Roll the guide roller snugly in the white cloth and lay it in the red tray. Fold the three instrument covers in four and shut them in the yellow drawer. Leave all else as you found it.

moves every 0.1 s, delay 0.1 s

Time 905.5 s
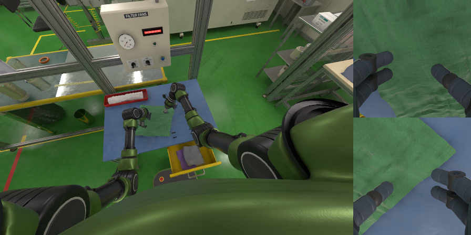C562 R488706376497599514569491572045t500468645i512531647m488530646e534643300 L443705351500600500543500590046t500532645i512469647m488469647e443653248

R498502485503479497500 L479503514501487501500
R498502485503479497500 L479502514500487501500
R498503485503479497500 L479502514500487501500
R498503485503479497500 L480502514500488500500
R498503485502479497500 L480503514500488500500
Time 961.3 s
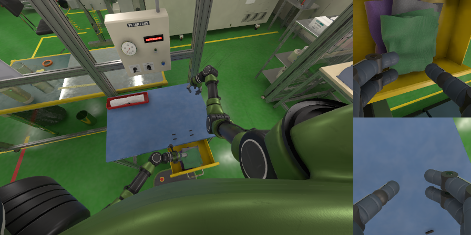C562 R534688408498600509598504481030t500476646i512523647m488523646e552637313 L510723288546588511586453521032t500525646i512476647m488476646e430650209

hold
hold
R495503484501496499500t500505500i500495500m500496500 L494492504500500502500
R491507469502492499500 L487485509499499504500
R488511455502488499500m500496500 L482479513498498505500
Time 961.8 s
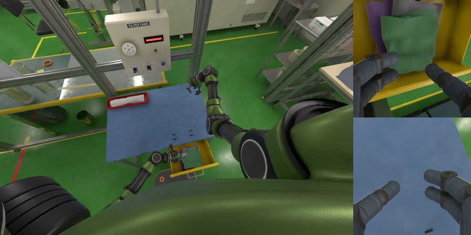C562 R533689404498600509599503484025t500479646i512520647m488521646e551639309 L509721289544589511587455521032t500525646i512476647m488476646e431650208

R488511452502487499500t500504499i500497499 L479479513498498505500
R487512452502487499500t500510497i500493498m500493498 L479479514498498506500
R487513453502487499500t500501500i500499500m500499500 L479478514498498506500
R487513453502487499500t500498501i500501501 L479478515498498506500
R488512454502487499500i500503501 L478479515498498506500
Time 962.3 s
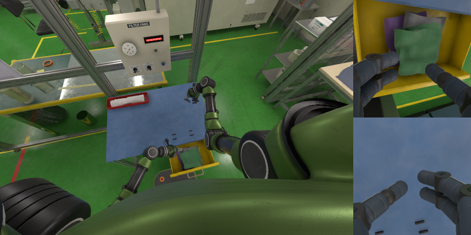C562 R527695383498599513600502505017t500483645i512517646m488517646e550648293 L499712296536593509589463525032t500525646i512476647m488476646e434650207

R488511454502486499500 L475481515498498506500
R488510456502485498500 L471482515498498506500
R488509458503484498500 L466484515498498507500
R488509461504483497500 L462486516498497507500
R489509462504482497500 L459488516499497507500
